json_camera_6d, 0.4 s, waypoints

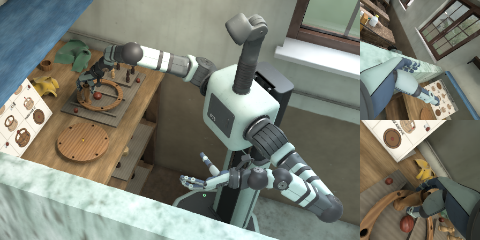R -432 -139 2115, -9 69 72, -96 -26 13, 44, tips 13 11 105, 20 68 106, 5 68 105, -8 34 56. L 40 144 1413, -79 -55 28, 62 -68 39, 81, tips 13 10 103, 18 -89 104, 3 -89 105, -11 -90 102. Base. Camera 1553, 9 -69 -72
{"right": {"position": [-0.432, -0.139, 2.115], "rotation": [-0.278, 0.676, -0.683, -0.956, -0.263, 0.129], "gripper": 0.044, "thumb": [0.013, 0.011, 0.105], "index": [0.020, 0.068, 0.106], "middle": [0.005, 0.068, 0.105], "ring": [-0.008, 0.034, 0.056]}, "left": {"position": [0.040, 0.144, 1.413], "rotation": [0.022, -0.482, -0.876, 0.616, -0.683, 0.392], "gripper": 0.081, "thumb": [0.013, 0.010, 0.103], "index": [0.018, -0.089, 0.104], "middle": [0.003, -0.089, 0.105], "ring": [-0.011, -0.090, 0.102]}, "base": [0.000, 0.000, 0.000]}

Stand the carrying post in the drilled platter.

{"right": {"position": [-0.432, -0.139, 2.114], "rotation": [-0.278, 0.676, -0.683, -0.956, -0.263, 0.129], "gripper": 0.033, "thumb": [0.013, 0.017, 0.105], "index": [0.020, 0.063, 0.106], "middle": [0.005, 0.063, 0.105], "ring": [-0.008, 0.033, 0.055]}, "left": {"position": [0.040, 0.145, 1.413], "rotation": [0.023, -0.483, -0.875, 0.617, -0.683, 0.392], "gripper": 0.081, "thumb": [0.013, 0.010, 0.103], "index": [0.018, -0.089, 0.104], "middle": [0.003, -0.089, 0.105], "ring": [-0.011, -0.090, 0.102]}, "base": [0.000, 0.000, 0.000]}
